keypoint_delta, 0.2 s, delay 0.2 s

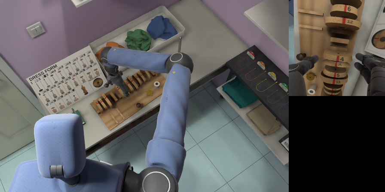R -240 1579 863, 5 100 3, -66 1 75, 111, tips 0 -68 177, 15 66 178, -15 66 178. Base. Camera 1668, -5 89 45, 100 5 0

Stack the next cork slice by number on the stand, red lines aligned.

R500531499504501498497499504t500498500i500501500m500501500 B500500500
